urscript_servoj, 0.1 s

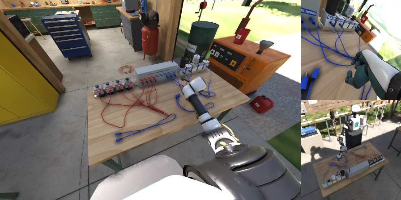R joints 14 37 85 -1 -74 62, 482 -568 62, 11 -9 -99, 47 -87 13, 10, tips 17 29 106, 18 65 108, 7 44 74, -10 40 66, -21 39 60. Torso joints 395. Base. Head -22 48. Camera 70 -35 635, 61 -25 -75, -37 -93 0
servoj([0.2529, 0.6469, 1.4876, -0.0102, -1.2928, 1.0773])
rq_move(228)
set_thumb([0.017, 0.029, 0.106])
set_index([0.018, 0.065, 0.108])
set_middle([0.007, 0.044, 0.074])
set_ring([-0.010, 0.040, 0.066])
set_little([-0.021, 0.039, 0.060])
set_torso([0.395])
set_base([0.000, 0.000, 0.0000])
set_head([-0.3829, 0.8383])

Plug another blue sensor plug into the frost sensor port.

servoj([0.2545, 0.6386, 1.5305, 0.0583, -1.2695, 0.7616])
rq_move(226)
set_index([0.017, 0.066, 0.107])
set_middle([0.007, 0.043, 0.074])
set_ring([-0.010, 0.040, 0.065])
set_base([0.000, 0.000, -0.0002])
